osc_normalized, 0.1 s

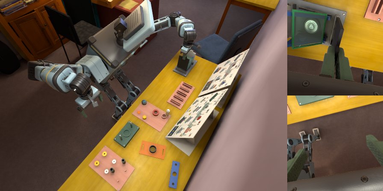R 317 -466 333, 0 0 -100, 0 -100 0, 110. L 486 321 177, 0 0 -100, 0 -100 0, 5. Base. Camera 811 -670 1112, -34 45 -83, 81 58 -1

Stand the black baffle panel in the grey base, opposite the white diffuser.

[0.000, 0.000, 0.000, 0.000, 0.000, 0.000, -1.00, -0.002, 0.002, -0.003, 0.000, 0.000, 0.000, 1.00, 0.000, 0.000, 0.000]
